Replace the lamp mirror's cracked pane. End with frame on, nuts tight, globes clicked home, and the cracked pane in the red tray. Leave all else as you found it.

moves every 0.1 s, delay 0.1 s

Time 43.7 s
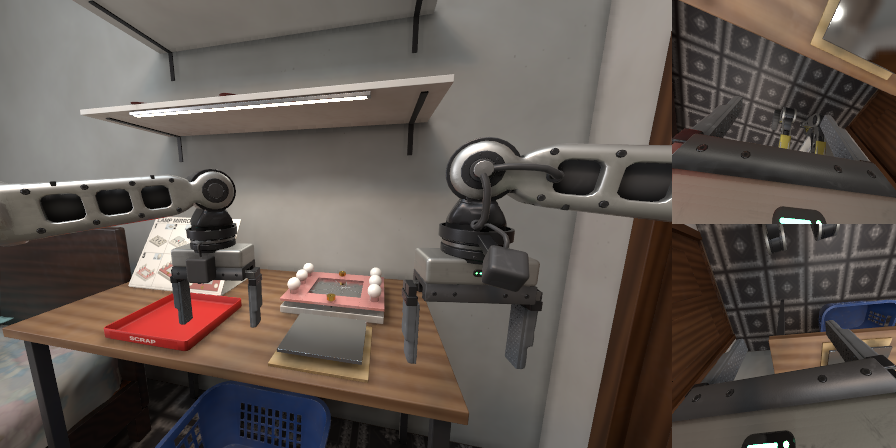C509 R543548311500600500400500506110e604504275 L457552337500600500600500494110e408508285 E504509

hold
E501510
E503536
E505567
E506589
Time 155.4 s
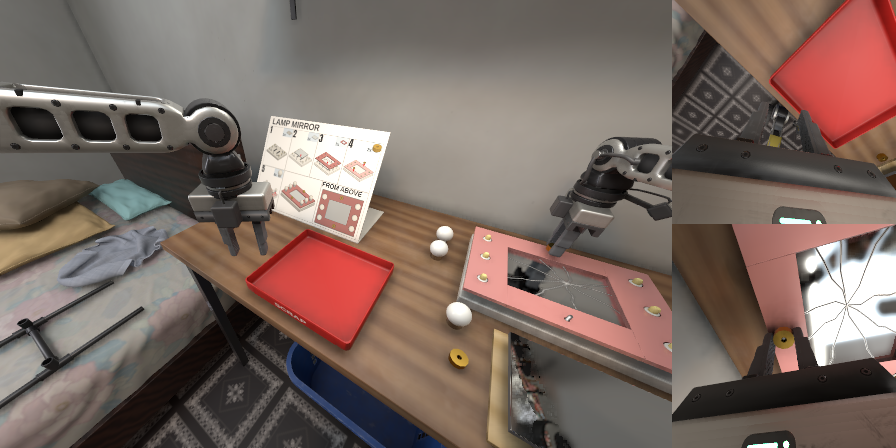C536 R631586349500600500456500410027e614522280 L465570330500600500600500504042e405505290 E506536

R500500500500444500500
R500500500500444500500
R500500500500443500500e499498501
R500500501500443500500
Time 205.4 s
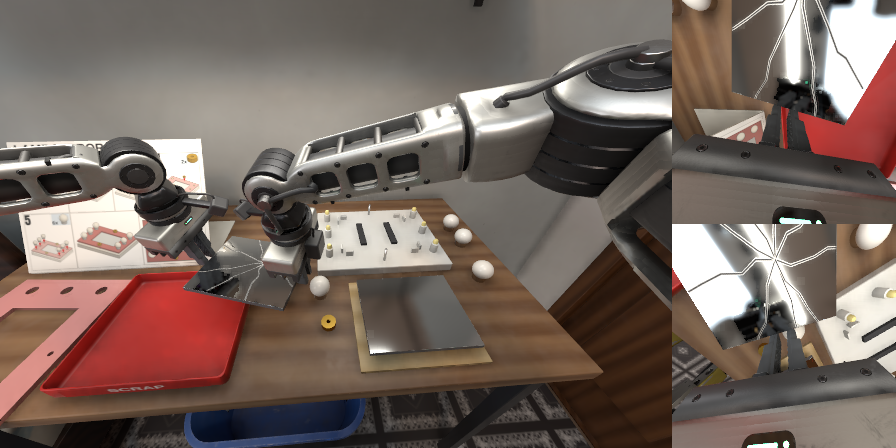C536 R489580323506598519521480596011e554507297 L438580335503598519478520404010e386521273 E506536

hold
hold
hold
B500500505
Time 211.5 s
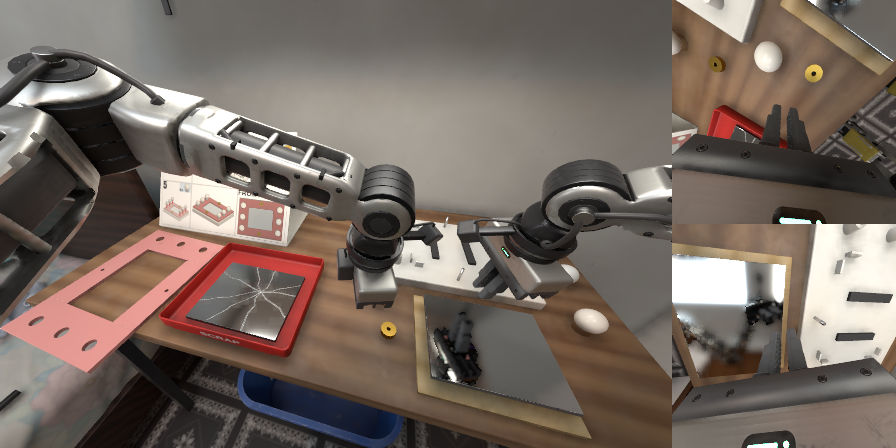C536 R571581317498598520494480598011e626513260 L517581313498598520506520402010e448508308 E506536

hold
B500500499
B500500490
B500500474
R501500500 L501500500 B500500456
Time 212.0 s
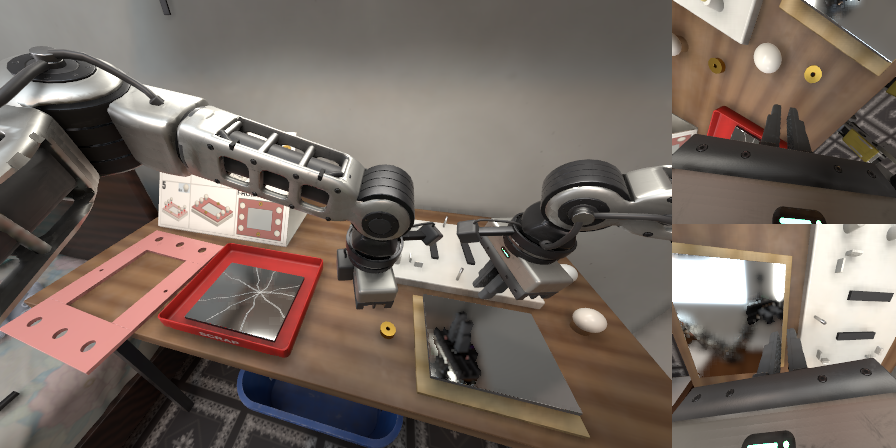C536 R571581317498598520494480598011e626513260 L517581313499598520506520402010e448508308 E506536

R502500499 B500500444
B500500437
B500500438
B500500445
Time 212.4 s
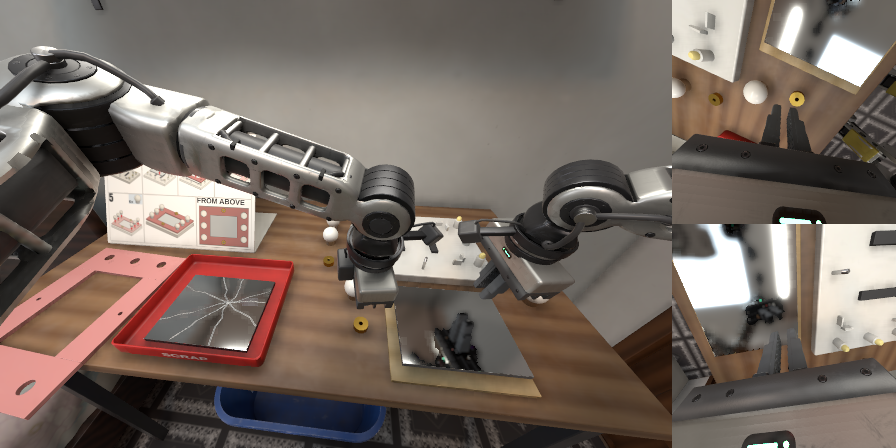C536 R571581317498598520494480598011e626514260 L517581313498598520506520402010e448508308 E506536

B500500459
B500500476
R499500501
L499500500
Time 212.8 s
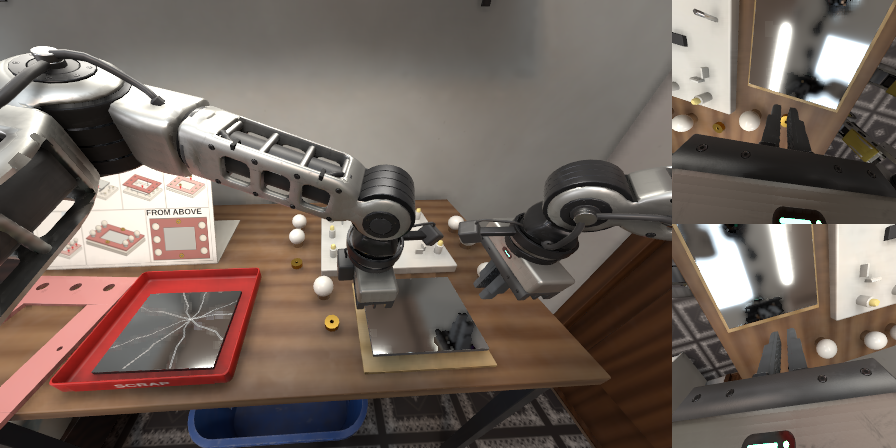C536 R571581317498598520494480598011e626514260 L517581313498598520506520402010e448508308 E506536

hold
hold
hold
R498508499 L498508500
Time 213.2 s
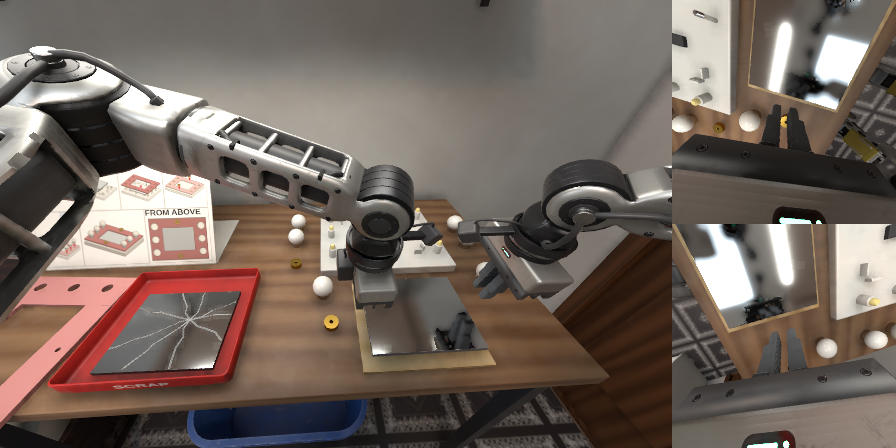C536 R571581317498598520494480598011e626514260 L517581313498598520506520402010e448508308 E506536

R496517499 L497517500
R497523499 L498522500
R498524499 L499523500
R499520499 L500520500
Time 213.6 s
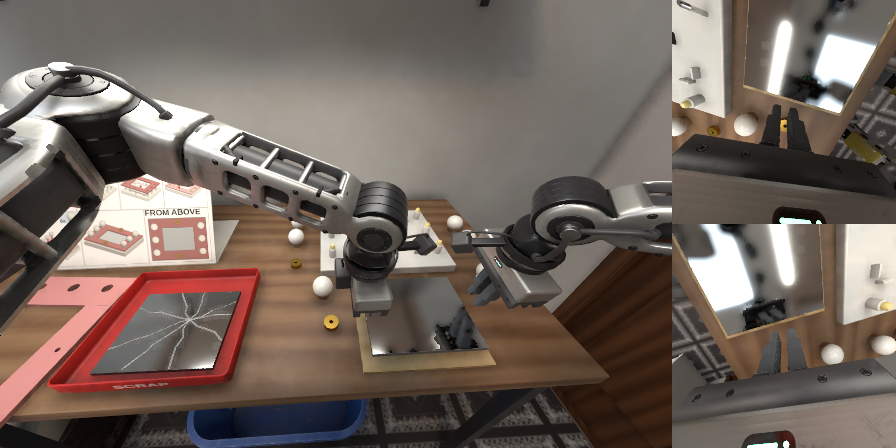C536 R570587317499598520494480598011e625515262 L516587313498598520506520402010e448511309 E506536

R500514500 L500514500
R500507500 L500507500
hold
R500500500
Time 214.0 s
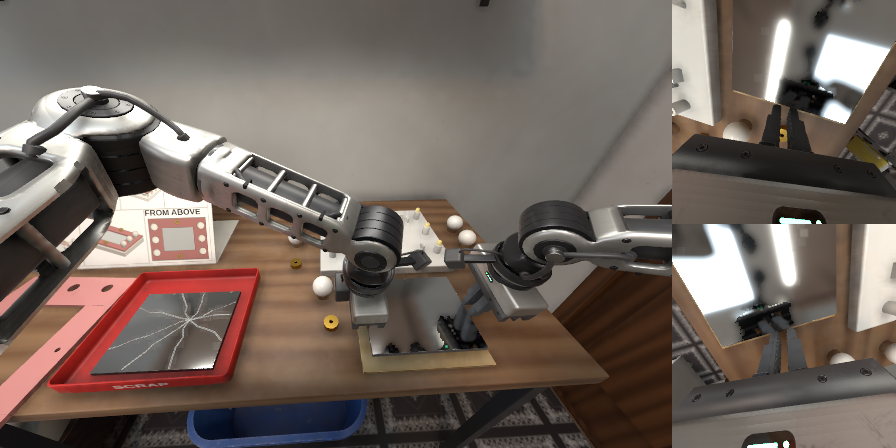C536 R570593317498598520494480598011e625518264 L516593313498598520506520402010e449515310 E506536

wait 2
R499500500 L501500500
R497500500 L502499500
R496500500500500501500 L504499500500501499500
R495499499 L506499500500501498500
